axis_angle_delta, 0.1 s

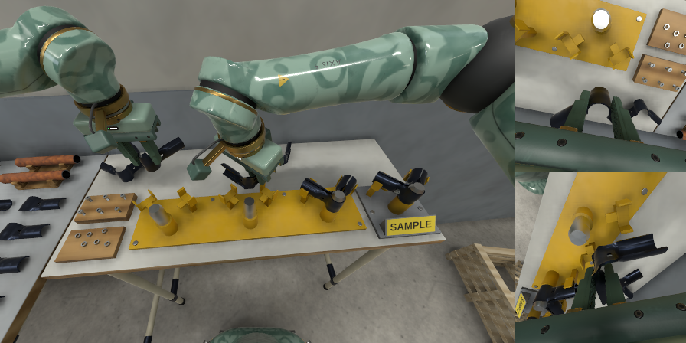R 430 -1 129, 19 -17 -97, 64 77 -1, 14. L 460 237 150, 8 1 -100, -9 100 0, 32. Base. Head 0 50. Camera 171 0 452, 64 0 -77, 0 -100 0

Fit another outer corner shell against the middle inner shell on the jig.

right position: -0.2 0.0 -0.2; rotation: 1.00 0.07 0.00 0.5; gripper: 0.8
left position: 0.0 0.0 0.0; rotation: 0.21 -0.97 -0.09 0.1; gripper: 2.4
base: 0.0 0.0 0.0
